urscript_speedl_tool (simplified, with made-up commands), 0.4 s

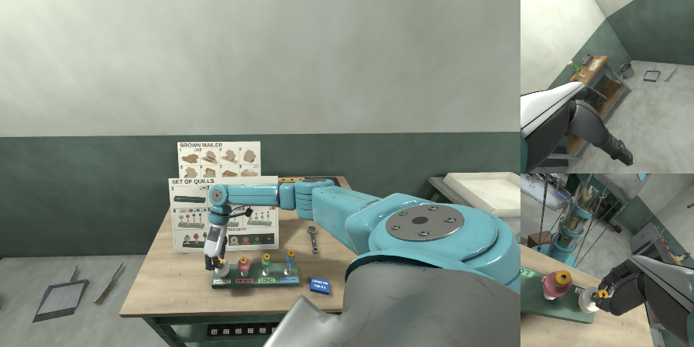R -133 607 343, 0 100 0, -32 0 -95, 13, tips 14 32 124, 24 58 125, 6 61 125. L -540 311 -206, -1 100 1, 97 1 -25, 96, tips 15 12 123, 21 -106 124, 4 -106 125. Base. Head -46 36. Camera 1542, 0 59 81, 100 0 0

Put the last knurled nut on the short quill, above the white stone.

right: speedl(in_tool([0.011, 0.000, 0.008, 0.00, 0.00, 0.00]), a=5)
right: rq_move(255)
right: set_thumb([0.000, 0.000, 0.000])
right: set_index([0.000, 0.000, 0.000])
right: set_middle([0.000, 0.000, 0.000])
left: speedl(in_tool([0.000, 0.000, 0.000, 0.00, 0.00, 0.00]), a=5)
left: rq_move(0)
left: set_thumb([0.000, 0.000, 0.000])
left: set_index([0.000, 0.000, 0.000])
left: set_middle([0.000, 0.000, 0.000])
set_base([0.000, 0.000, 0.000])
set_head([0.00, 0.00])
